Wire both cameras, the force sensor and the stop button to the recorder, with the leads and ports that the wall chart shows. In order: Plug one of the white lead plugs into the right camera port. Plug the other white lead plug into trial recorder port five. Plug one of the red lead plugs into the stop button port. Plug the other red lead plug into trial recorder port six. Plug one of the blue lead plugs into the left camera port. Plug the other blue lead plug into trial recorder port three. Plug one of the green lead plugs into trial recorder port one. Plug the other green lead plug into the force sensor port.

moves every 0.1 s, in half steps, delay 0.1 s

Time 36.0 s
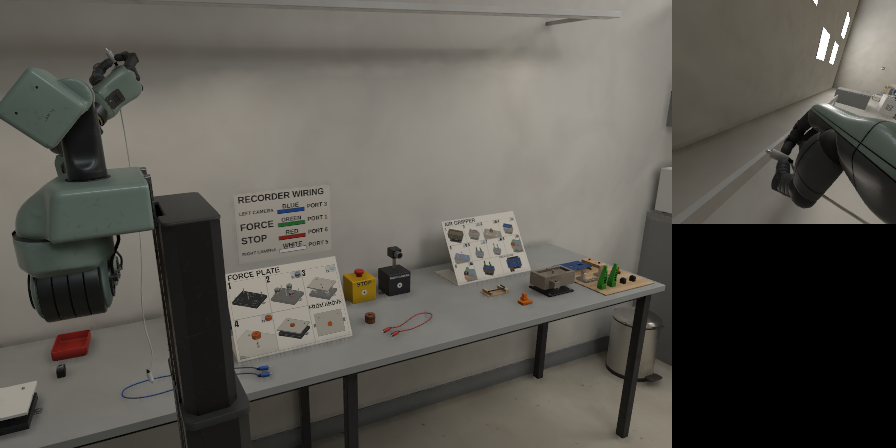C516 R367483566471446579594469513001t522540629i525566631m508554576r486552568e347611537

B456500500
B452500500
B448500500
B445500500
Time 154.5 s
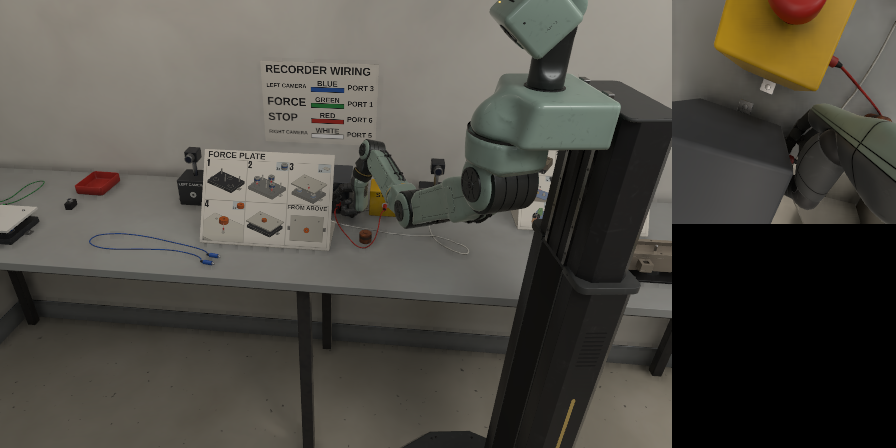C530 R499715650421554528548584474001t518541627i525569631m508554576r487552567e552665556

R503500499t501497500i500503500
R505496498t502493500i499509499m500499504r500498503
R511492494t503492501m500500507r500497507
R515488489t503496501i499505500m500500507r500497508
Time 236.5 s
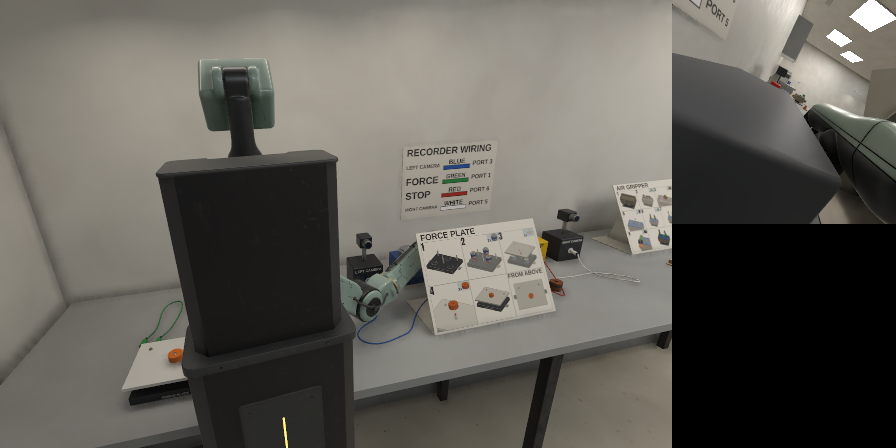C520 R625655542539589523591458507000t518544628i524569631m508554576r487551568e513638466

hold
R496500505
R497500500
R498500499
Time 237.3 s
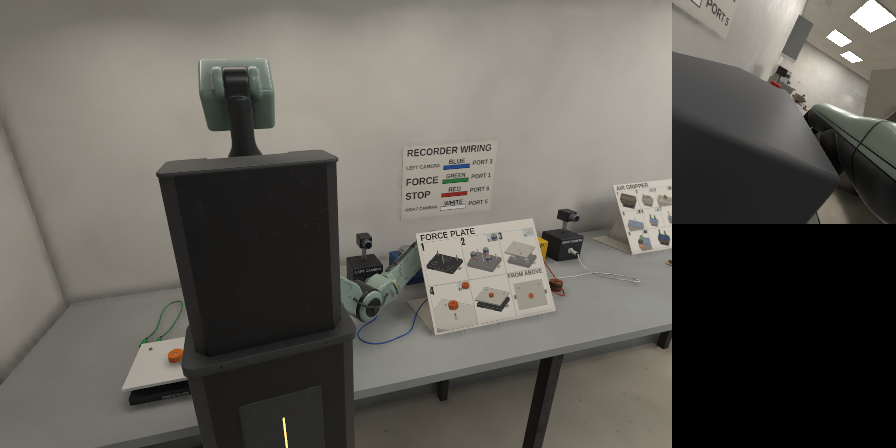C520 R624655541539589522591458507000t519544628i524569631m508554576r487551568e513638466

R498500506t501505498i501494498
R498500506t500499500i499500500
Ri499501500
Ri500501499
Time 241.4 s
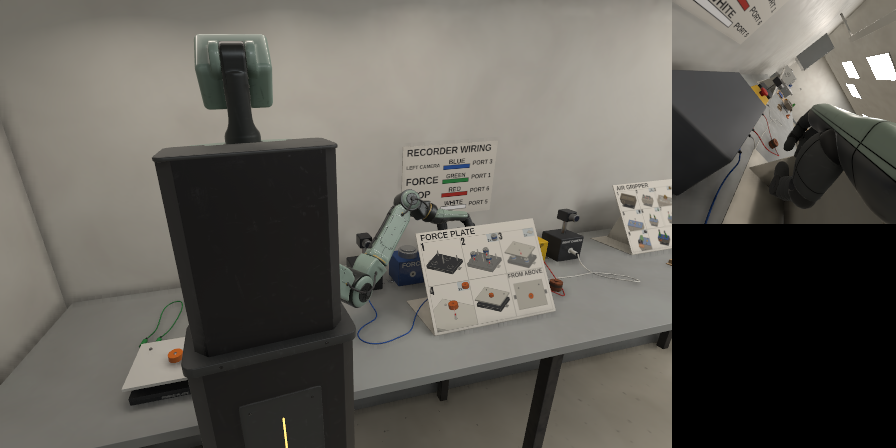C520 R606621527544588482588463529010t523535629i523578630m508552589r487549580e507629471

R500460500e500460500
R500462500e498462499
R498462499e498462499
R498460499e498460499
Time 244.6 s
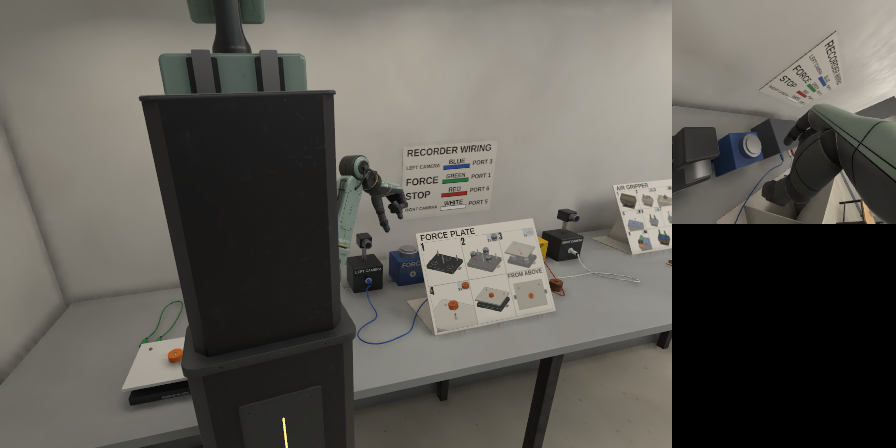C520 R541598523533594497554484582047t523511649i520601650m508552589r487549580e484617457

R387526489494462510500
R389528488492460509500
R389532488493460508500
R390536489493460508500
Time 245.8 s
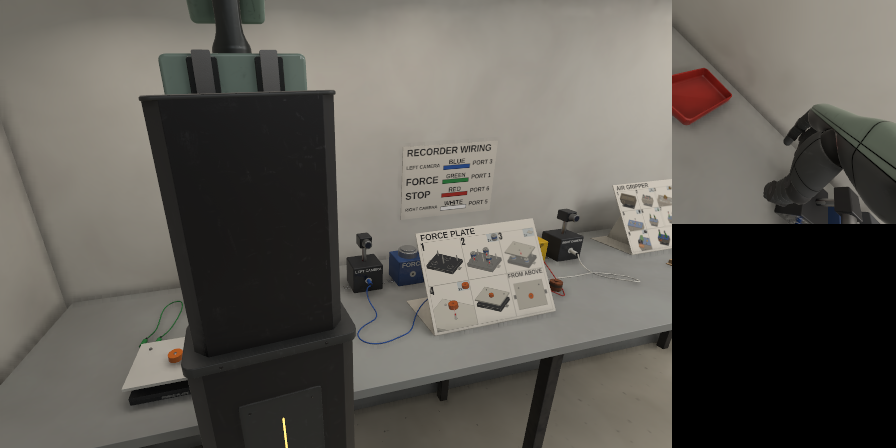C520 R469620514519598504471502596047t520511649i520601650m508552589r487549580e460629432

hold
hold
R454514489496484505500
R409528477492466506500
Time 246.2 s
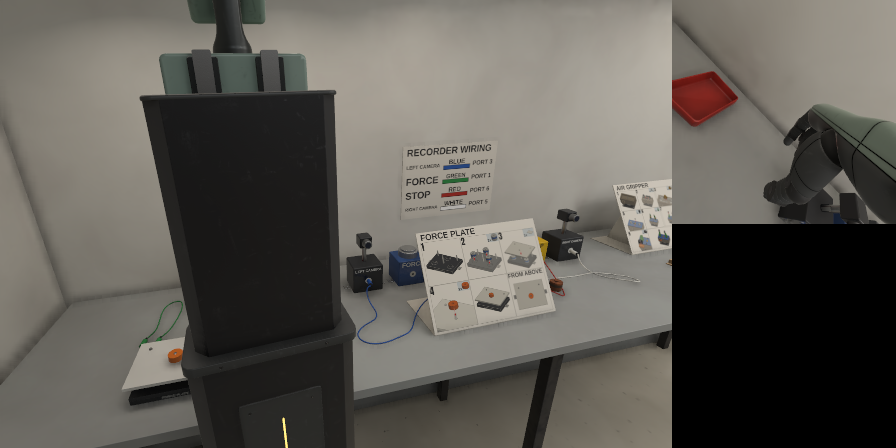C520 R468621514518598504469502595047t520511649i520601650m508552589r487549580e460629432

R394532469492460506500
R394530466492460506500
R395528465492460506500
R397528463492460506500
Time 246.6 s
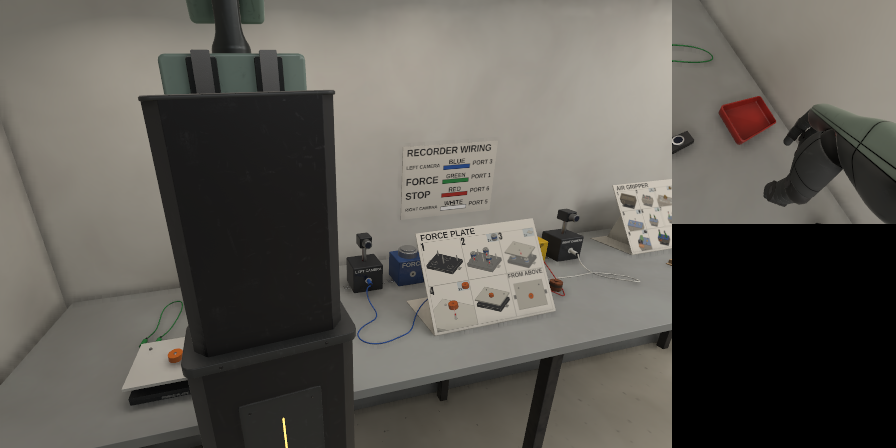C520 R445628507513599502443506582047t520511649i520601650m508552589r487549580e456630426

R397526460492460506500
R396524458491460508500
R398522459492460509500
R401522459492460509500
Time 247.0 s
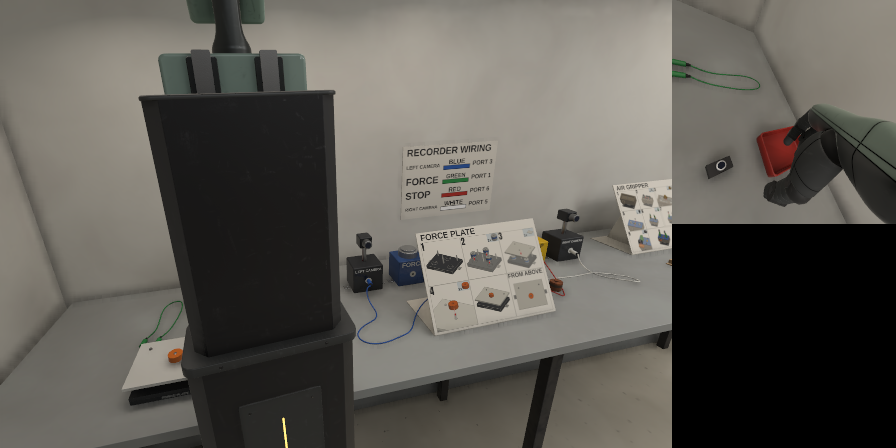C520 R419634498509600499418508557047t520511649i520601650m508552589r487549580e454630422

R401522456491460508500
R399520455493460508500
R399520455493460508500
R397518453492458509500
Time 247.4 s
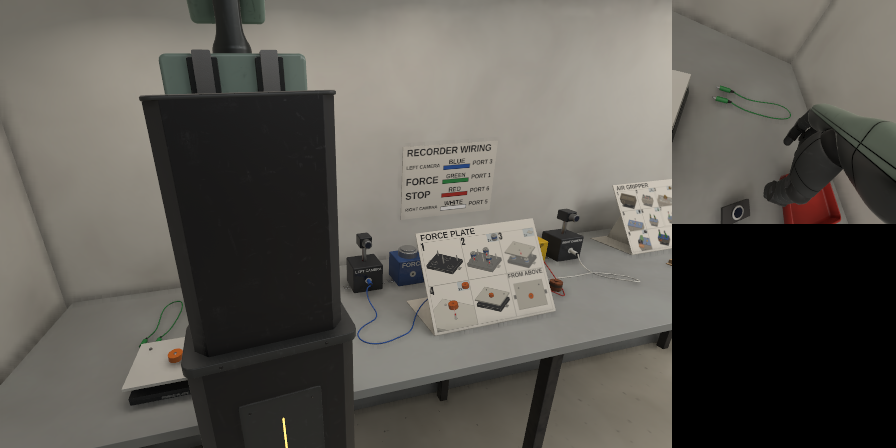C520 R400638489507600496406508533047t520511649i520601650m508552589r487549580e453630422

R397518453492460509500
R400520453494462510500
R408516457494464510500
R422514462493470508500
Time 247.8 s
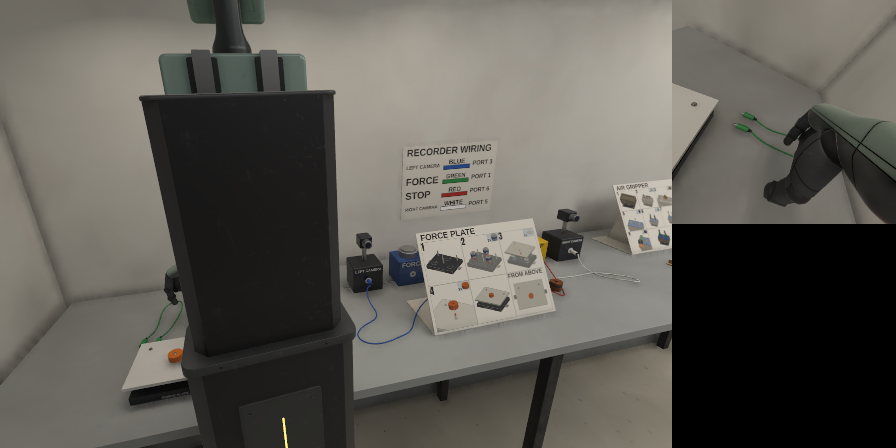C520 R378642479504600492400504504047t520511649i520601650m508552589r487549580e448630426

R444510473496478507500
R465506483498486506500
R482502493
hold
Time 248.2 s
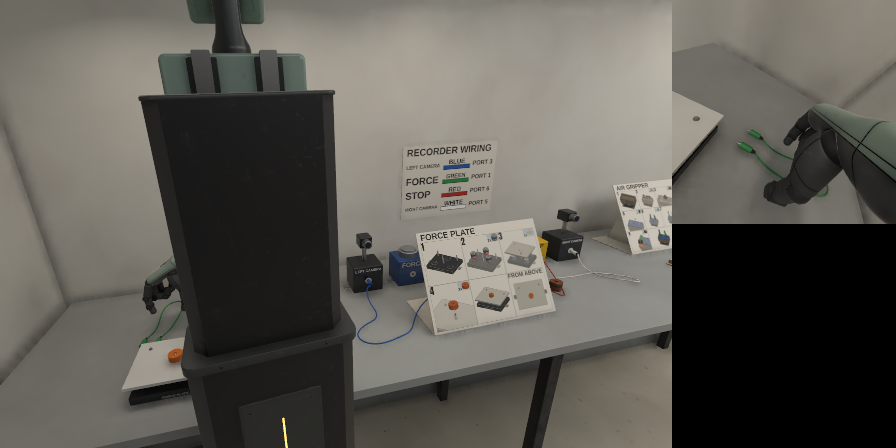C520 R367644473502600490401501489047t520511649i520601650m508552589r487549580e443629429

hold
hold
hold
R502506491501500498500
R504514480501500496500
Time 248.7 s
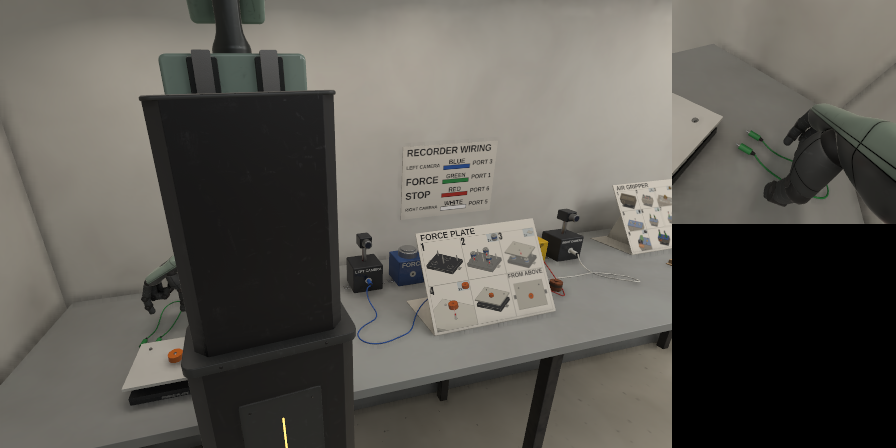C520 R367644473501600490401500489047t520511649i520601650m508552589r487549580e444629429

R506524463501498493500
R509534450499498492500
R511538448499498492500
R510536458501500493500
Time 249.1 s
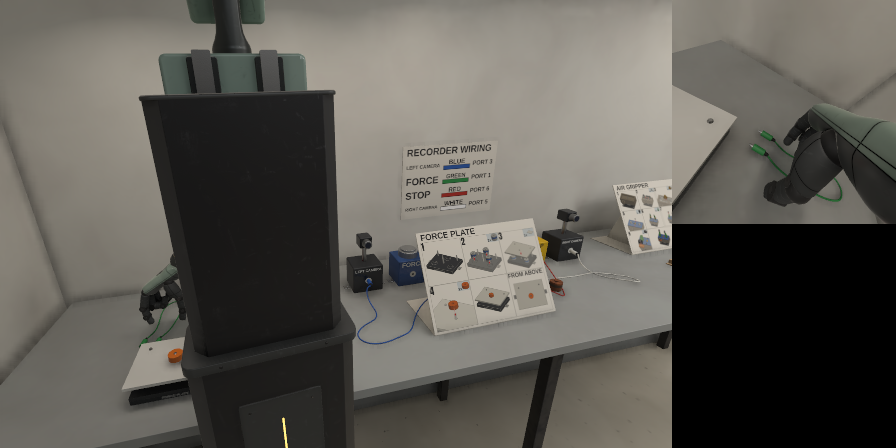C520 R369650464507599491401506488047t520511649i520601650m508552589r487549580e448630422

R505530476501500496500
R502524489
R495518496
R491514498
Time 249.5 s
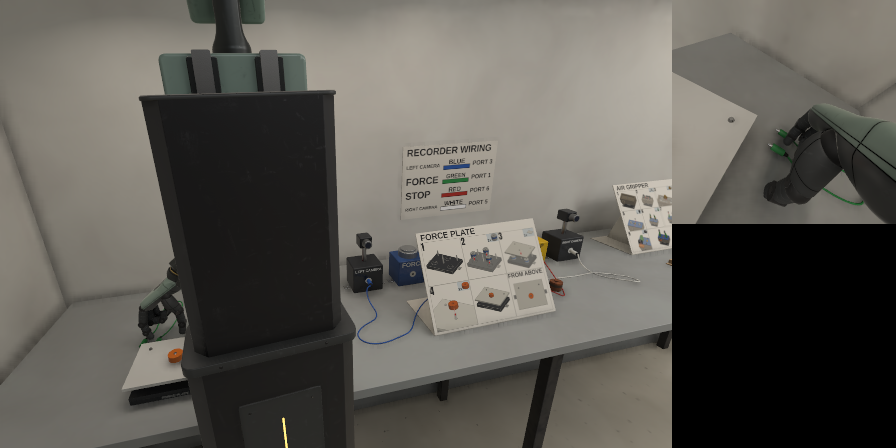C520 R370656459510599491401509488047t520511649i520601650m508552589r487549580e451631419

R483508498
R477502499
R476500497
R477500496
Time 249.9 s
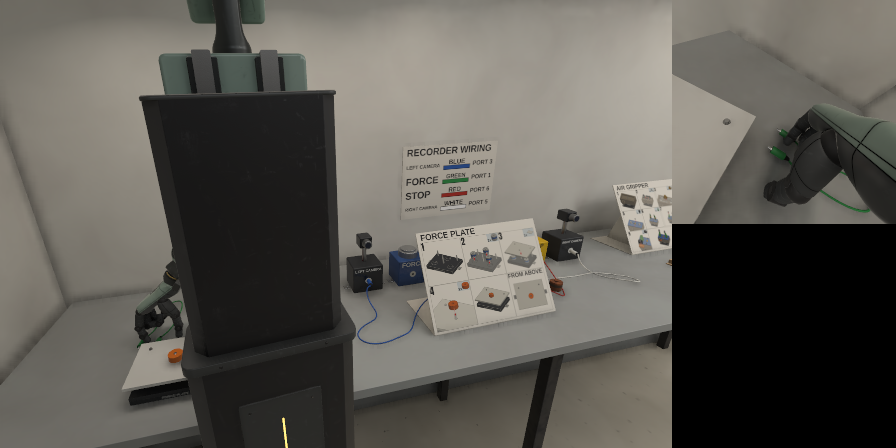C520 R366658459510599491401509488047t520511649i520601650m508552589r487549580e449630420

R481498497
R489500498
hold
hold
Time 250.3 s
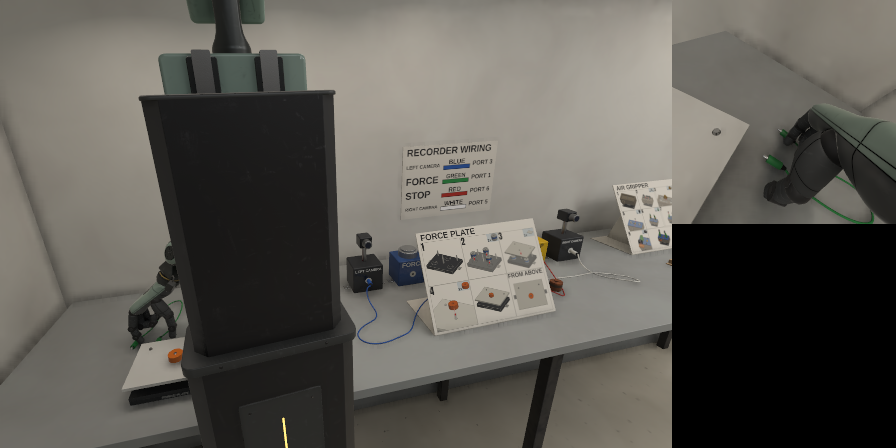C520 R362658458510599491401509488047t520511649i520601650m508552589r487549580e448630421

hold
R504498501499500510500t500502496i500497494
R507498501498500517500t500505491i500495492
R509502502499500513500i500496492
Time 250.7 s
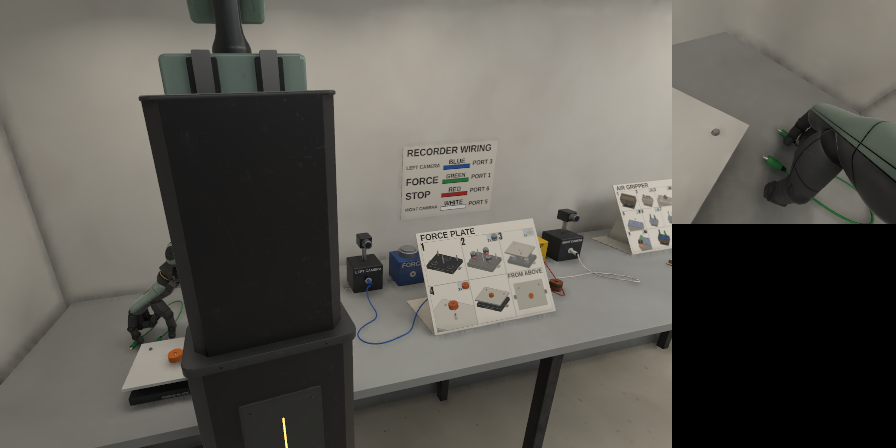C520 R362658459507599491401506488045t520512648i520600649m508552589r487549580e449630420

R507504501t500502494i501497492
R504508501499500502500t501504492i501496492
R504512501t502506490i502496492
R503516500t501505491i501496494
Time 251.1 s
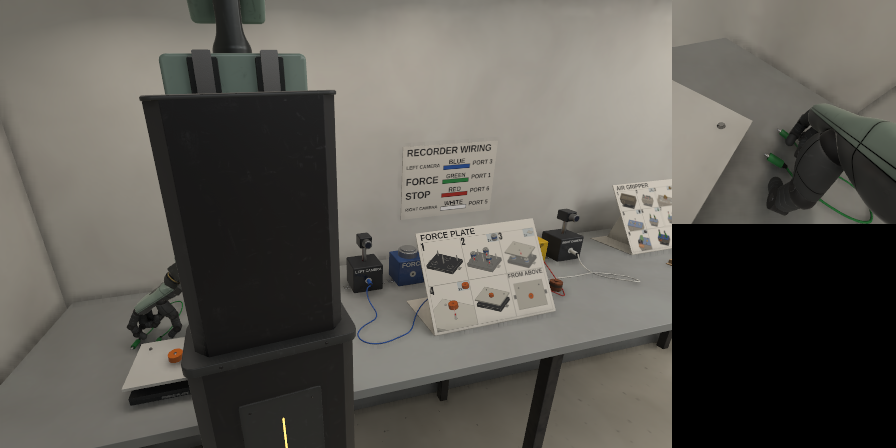C520 R364659459501600490401500488036t520517638i521593637m508552589r487549580e452631418

R501520498t501505494i501496496
R500520500t501504498i501496499
R500520500i501496499
R500516500t500502500i500495500
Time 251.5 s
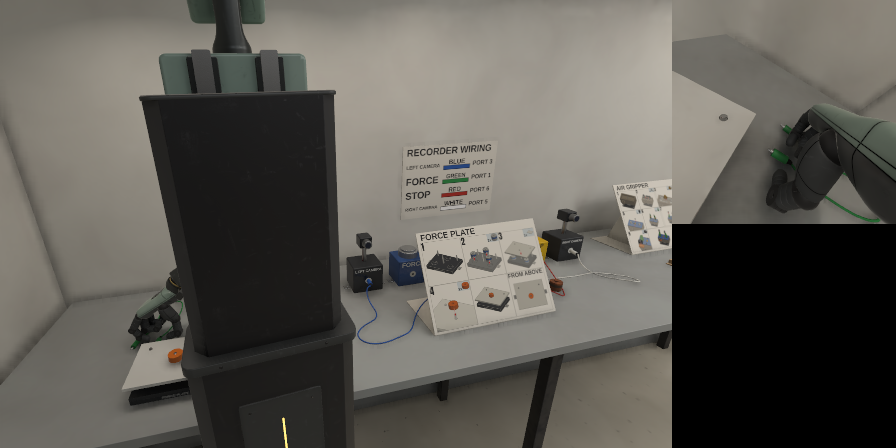C520 R364663459501599490401500488026t522524629i522588630m508552589r487549580e453631417

R500510500i500495500
R500504500t500504500i500495500
Rt500504500i500495500
Rt500504500i500495500
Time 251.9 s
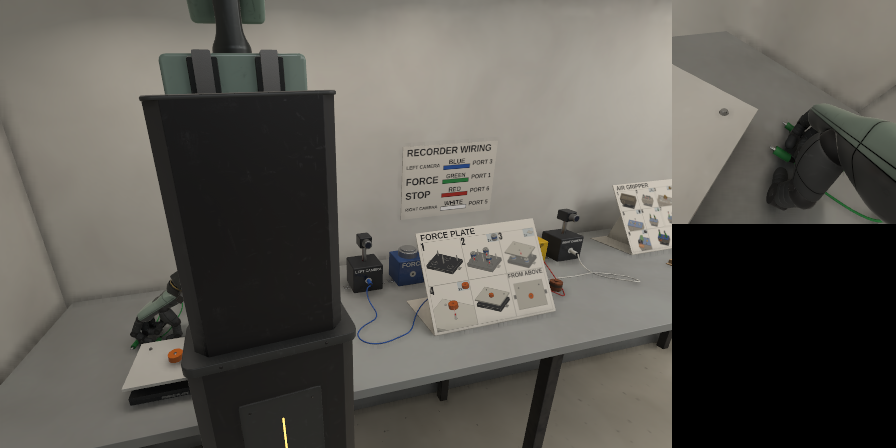C520 R364665459501599490401500488021t522527628i523582630m508552589r487549580e453631416

Rt500504500i500496500
Ri500496500
Rt500503500i500496500
Rt500504501i500496501
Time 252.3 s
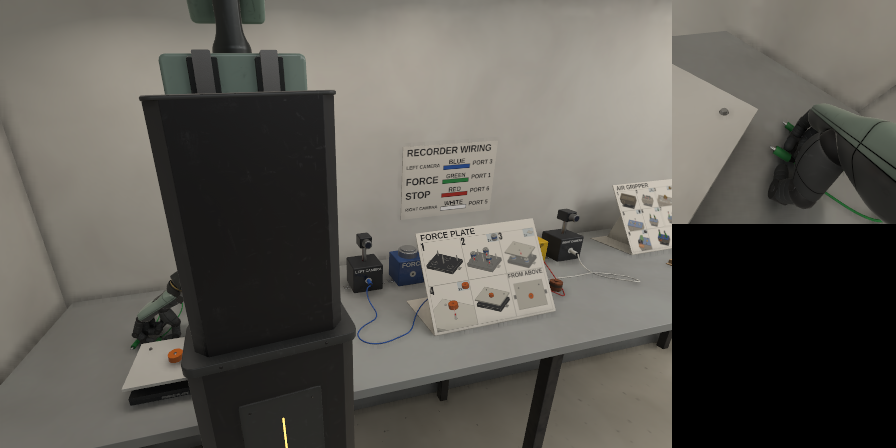C520 R364665459501600490401500488013t522532628i524576630m508552589r487549580e453631416

Rt500504501i500496501
Rt500504500i500496500
Rt500504500i501495500
Rt500504500i501495500
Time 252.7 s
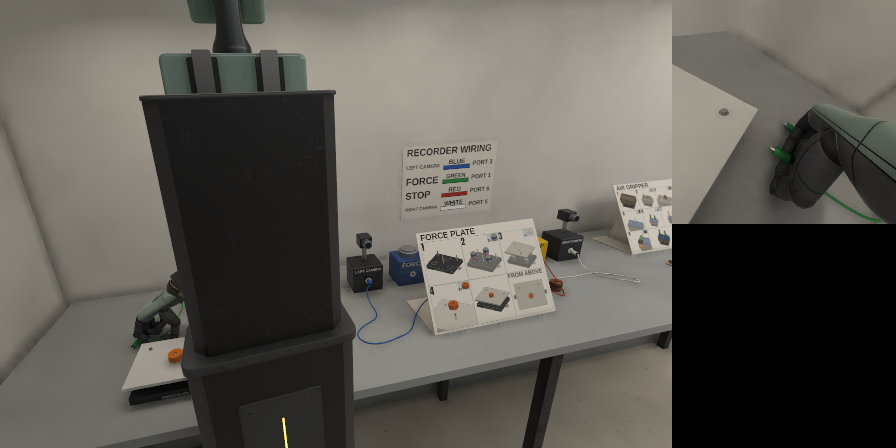C520 R364665459501600490401500488006t522536629i524572631m508552589r487549580e453631416

Ri501496500
Rt500499500i499500500
Rt500502498i500498498m500500499r500500499
Rt501505498i501495497m500500496r500500496
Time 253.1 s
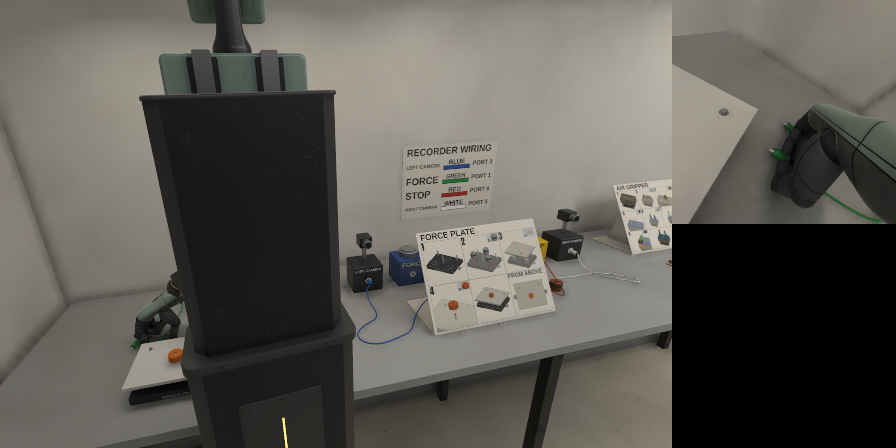C520 R364665459501600490401500488002t522539628i525568631m508552589r487549580e453631416

Rt501507497i501493496
Rm500500496r500500496
Rt501508497i501493497m500500496r500500497
Rt501508498m500500496r500500497
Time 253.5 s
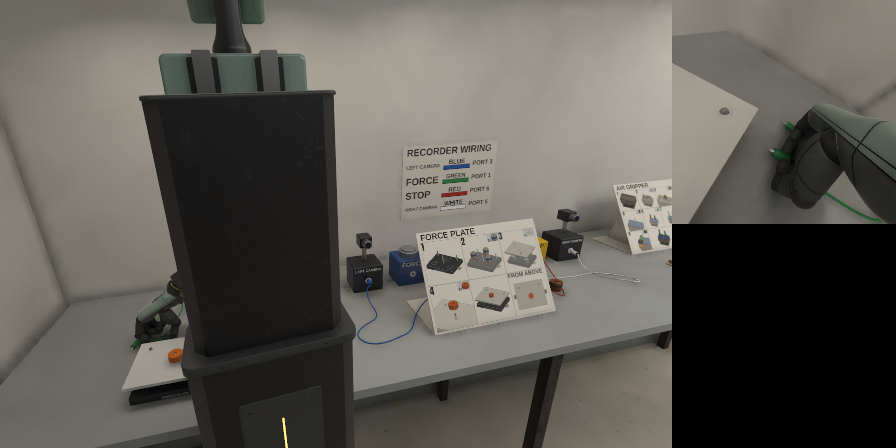C520 R364665459501599490401500488001t522539627i525567629m508553584r487549575e454631416

Rm500500496r500500497
Ri501493497m500500496r500501497
R500496500
R500490500m500500497r500501497
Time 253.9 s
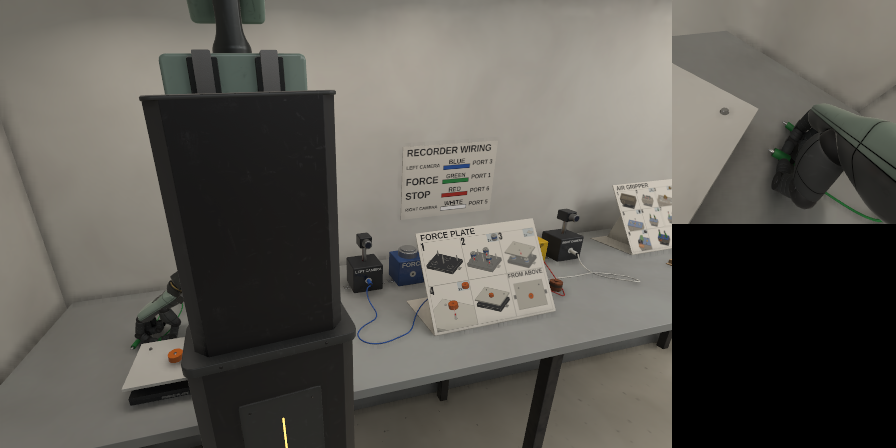C520 R364665459501599490401500488001t522540628i525567630m508553580r487549572e454631416

R500474500
R498460499499500504500m500501498r500501498
R495442496496500507500
R494424495494502513500m500501499r499502499
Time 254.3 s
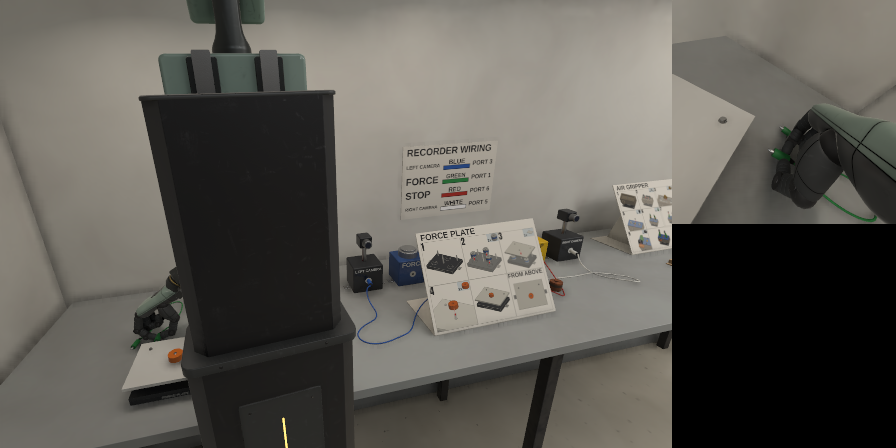C520 R364660459500599490401498488001t522540628i525567630m508553577r487550569e453631417

R494410492491502519500
R492402491490502521500
R491398489490500523500
R489396488489500525500
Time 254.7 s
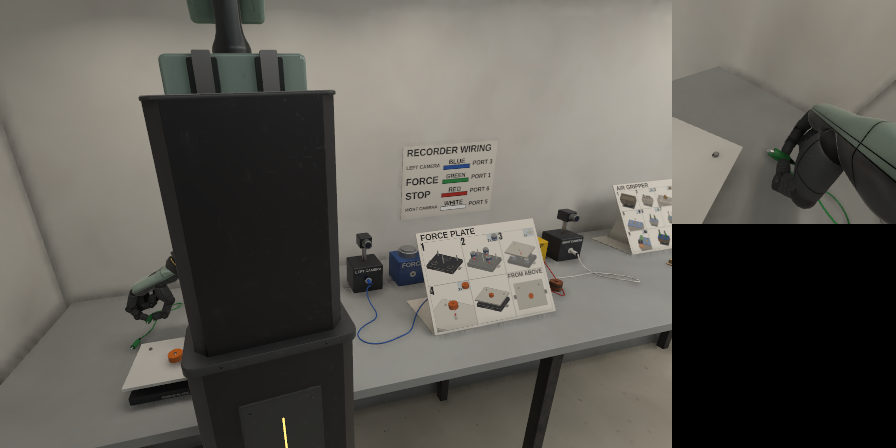C520 R362641457487598485402485490001t522540628i525567630m508554576r486552568e451631419

R489396488489500525500
R491396489489500525500
R492396491487500524500
R492398491487500524500
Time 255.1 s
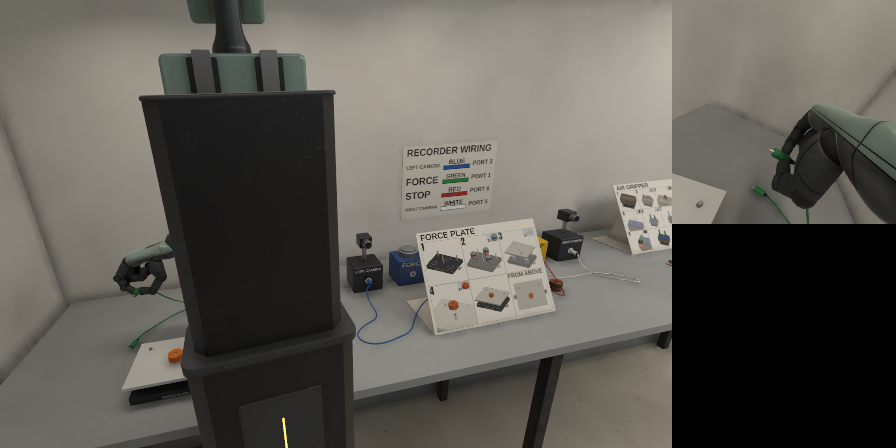C520 R359617454468592478406466492001t522540628i525567630m508554576r486552568e448630423

R492398491488498526500
R489396491488498526500
R491396492488498526500
R492398493487496524500
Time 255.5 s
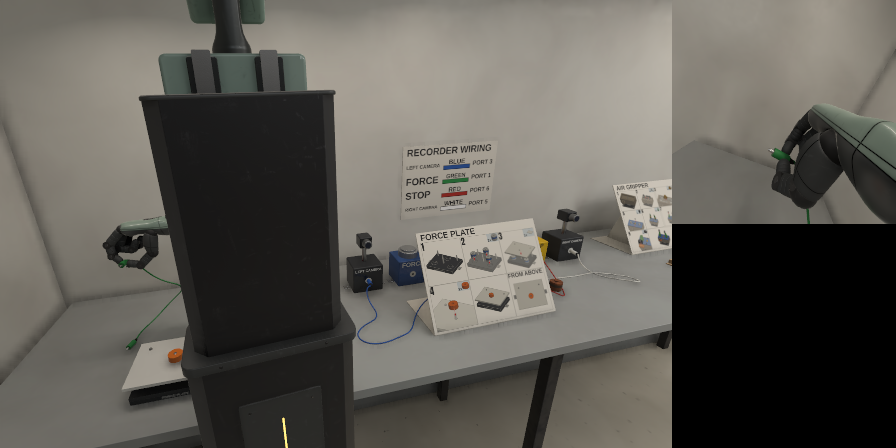C520 R357594451452583471414449495001t522540628i525567630m508554576r486552568e443629431

R491400495487496524500
R493404496487496524500
R494412498487494521500
R494420498489494519500
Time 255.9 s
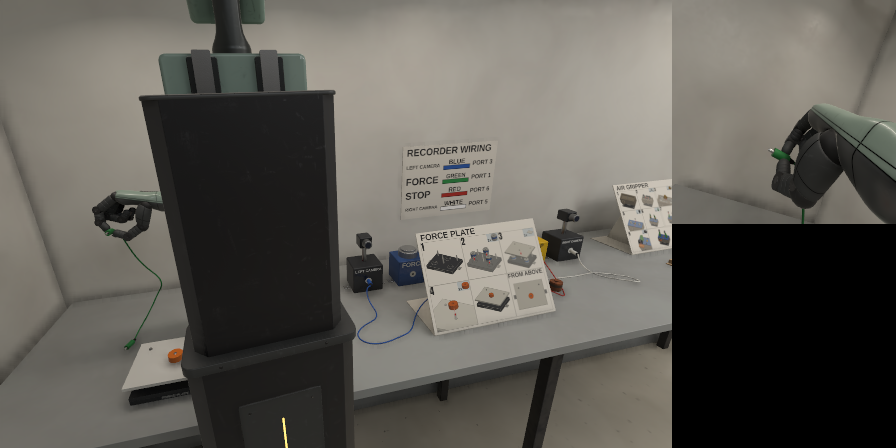C520 R354569449439569462426433497001t522540628i525567630m508554576r486552568e435625443

R494430498490496518500
R497434497491496516500
R498436499490498515500
R497438500490498515500
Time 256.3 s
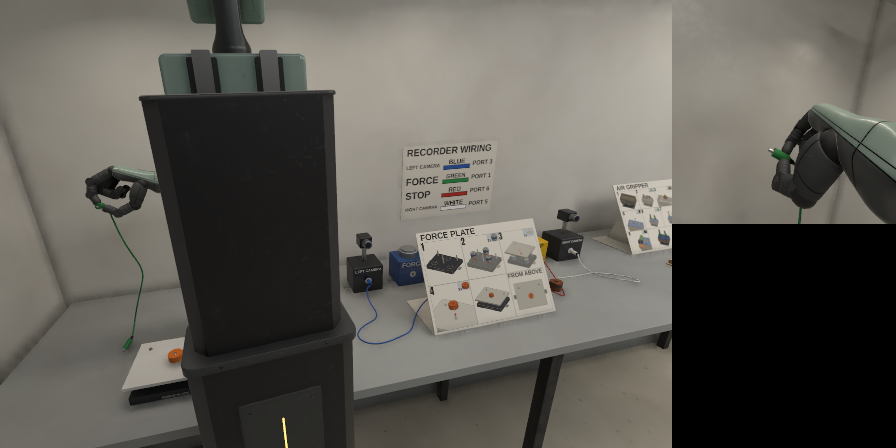C520 R353555449433560456434425500001t522540628i525567630m508554576r486552568e432622448

R498438499491498513500
R498438499491498513500
R500436500491498516500
R500438500490496515500
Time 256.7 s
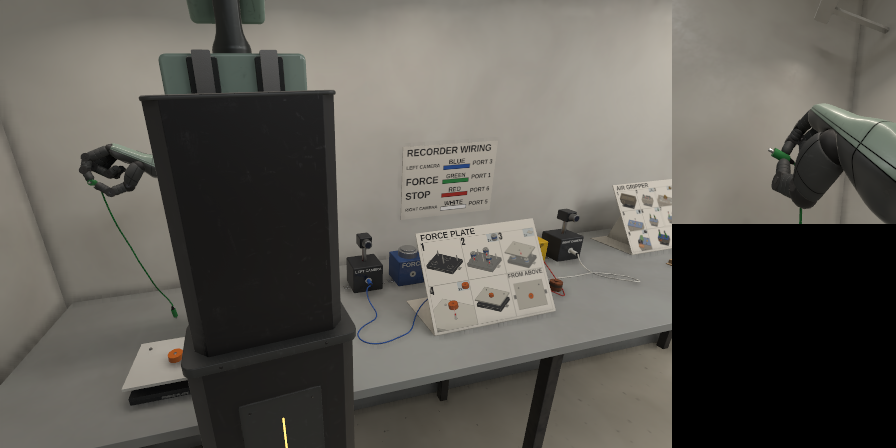C520 R353541448428549451441419504001t522540628i525567630m508554576r486552568e428619454

R500438500491496513500
R500438500491498513500
R500444500492498512500
R500454500494498510500
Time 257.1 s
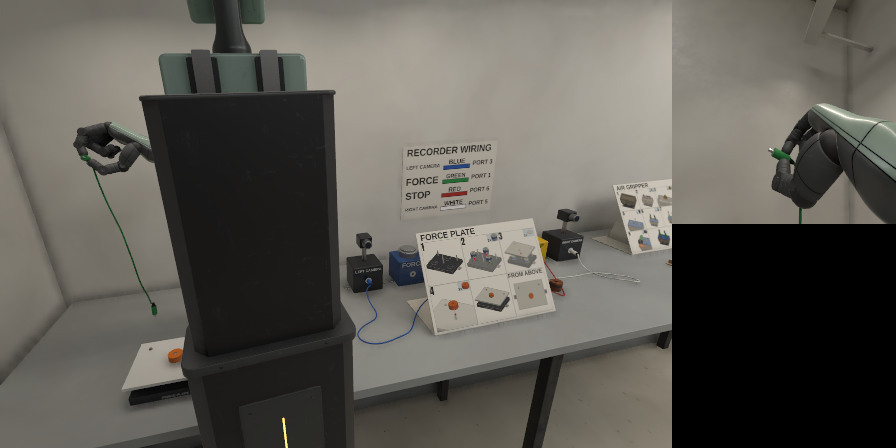C520 R353526448425538446450414508001t522540628i525567630m508554576r486552568e423614460

R500468500493498508500
R500480500
R500490500497500503500
hold
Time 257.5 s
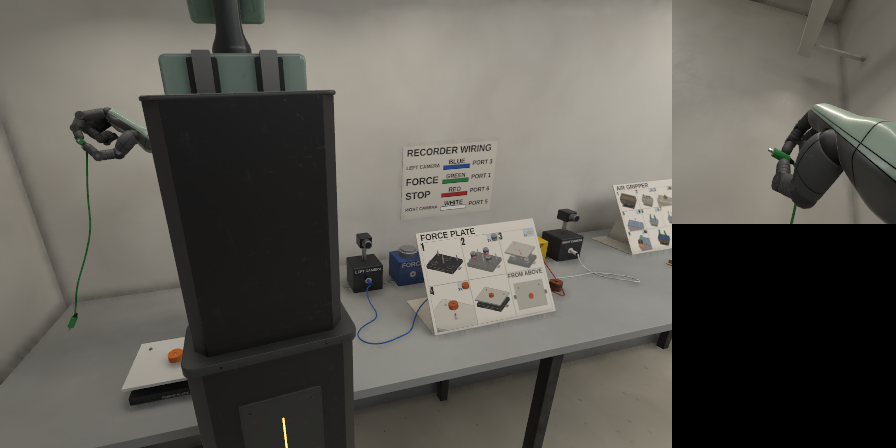C520 R353518448424532444454412511001t522540628i525567630m508554576r486552568e421611464

R500500500
hold
hold
hold
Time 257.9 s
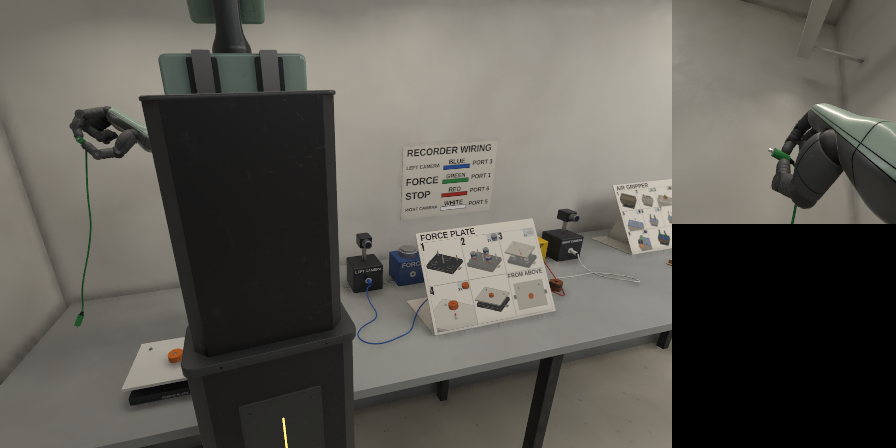C520 R353518448424531444455411512001t522540628i525567630m508554576r486552568e421612463

hold
hold
hold
hold
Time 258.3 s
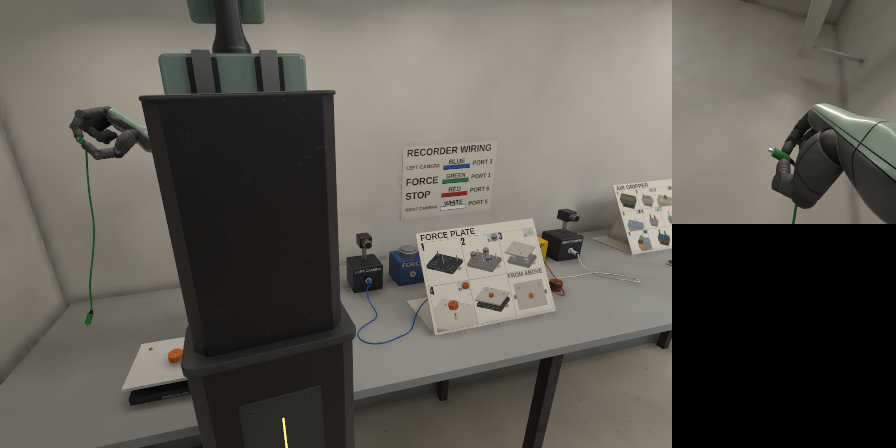C520 R353518448424531444455411512001t522540628i525567630m508554576r486552568e421612463

hold
hold
hold
hold
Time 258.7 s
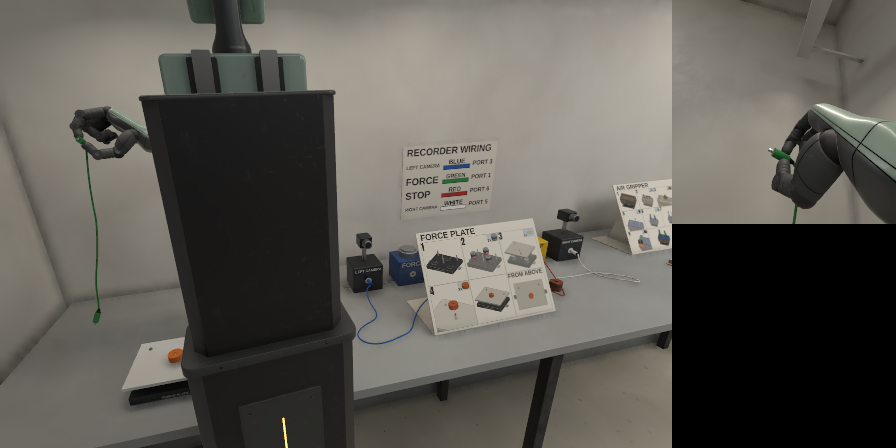C520 R353518448424531444455411512001t522540628i525567630m508554576r486552568e421612463

hold
hold
hold
hold
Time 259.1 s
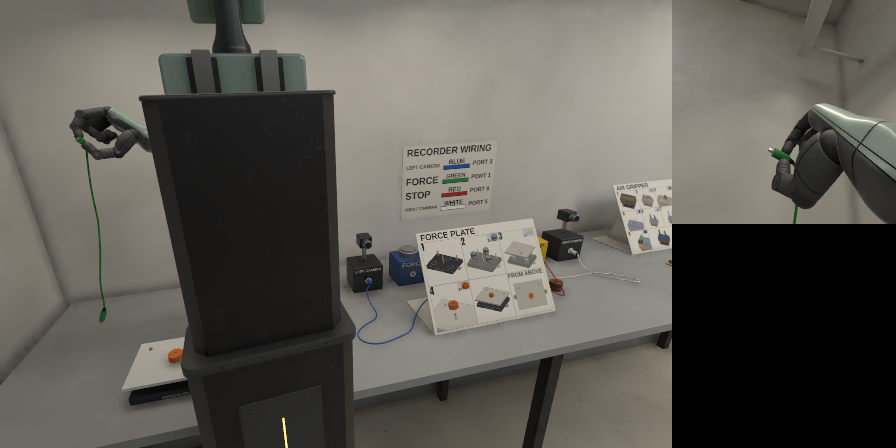C520 R353518448424531444455411512001t522540628i525567630m508554576r486552568e421612463

hold
hold
hold
hold
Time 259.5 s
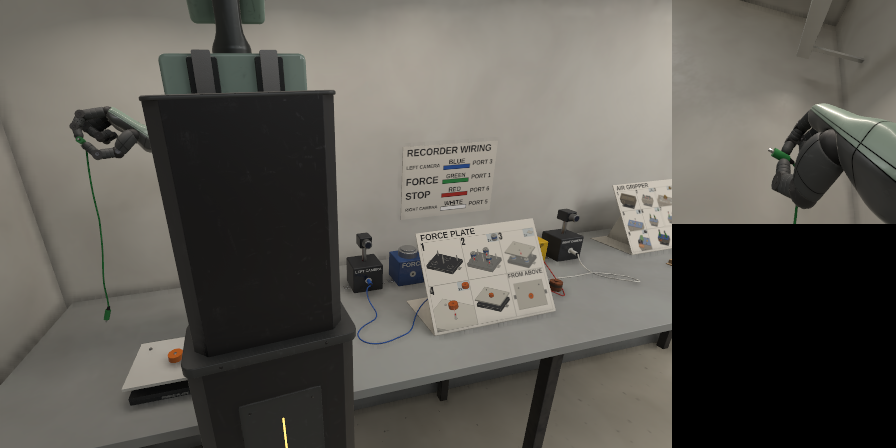C520 R353518448424531444455411512001t522540628i525567630m508554576r486552568e421612463

hold
hold
hold
hold
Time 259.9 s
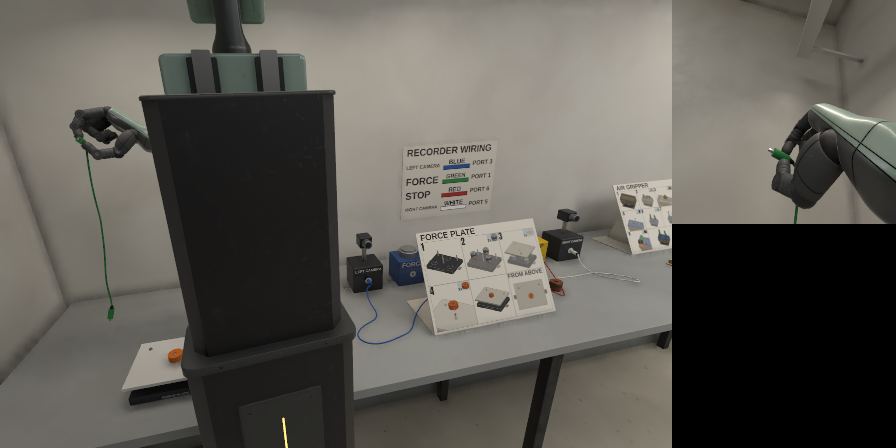C520 R353518448424531444455411512001t522540628i525567630m508554576r486552568e421612463

hold
hold
hold
Rt502508496i501493497
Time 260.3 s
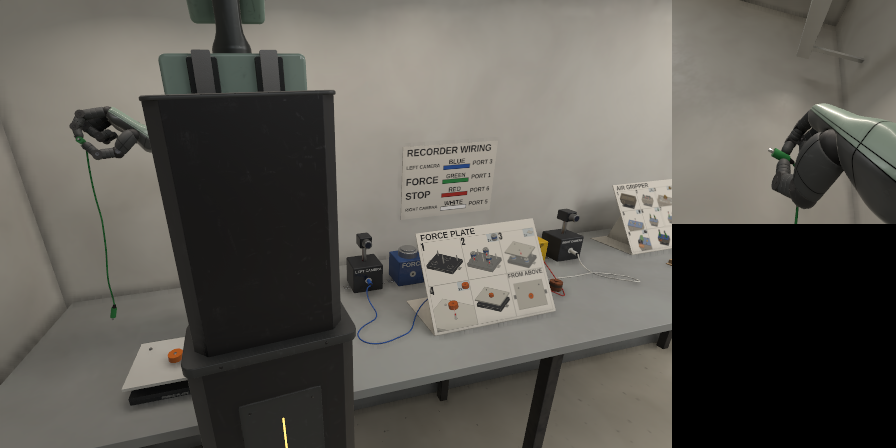C520 R353518448424531444455411512001t522540628i525567630m508554576r486552568e421612463

hold
hold
hold
hold
